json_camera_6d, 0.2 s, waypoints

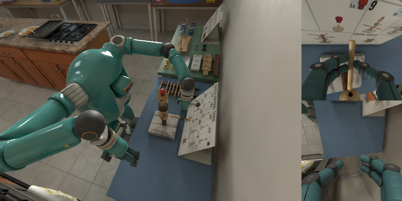R -86 212 516, 27 65 71, 91 7 -41, 34, tips 0 -26 146, 12 25 146, -12 25 147. L 196 107 872, 1 81 58, -32 55 -77, 7, tips 0 11 143, 12 -13 145, -12 -13 146. Base. Camera 902, -10 -63 -77
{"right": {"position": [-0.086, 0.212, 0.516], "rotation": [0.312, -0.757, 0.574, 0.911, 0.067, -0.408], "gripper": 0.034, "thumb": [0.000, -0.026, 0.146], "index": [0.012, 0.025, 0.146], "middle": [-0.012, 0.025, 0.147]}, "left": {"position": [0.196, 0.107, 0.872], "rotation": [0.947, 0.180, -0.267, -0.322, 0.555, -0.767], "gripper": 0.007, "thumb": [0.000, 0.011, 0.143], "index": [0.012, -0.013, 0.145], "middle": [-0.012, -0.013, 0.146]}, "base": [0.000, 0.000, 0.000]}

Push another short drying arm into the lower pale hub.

{"right": {"position": [-0.085, 0.213, 0.516], "rotation": [0.312, -0.757, 0.574, 0.911, 0.067, -0.407], "gripper": 0.033, "thumb": [0.000, -0.026, 0.146], "index": [0.012, 0.024, 0.146], "middle": [-0.012, 0.024, 0.147]}, "left": {"position": [0.190, 0.106, 0.874], "rotation": [0.951, 0.176, -0.253, -0.308, 0.559, -0.770], "gripper": 0.000, "thumb": [0.000, 0.002, 0.139], "index": [0.012, -0.006, 0.143], "middle": [-0.012, -0.006, 0.143]}, "base": [0.000, 0.000, 0.000]}
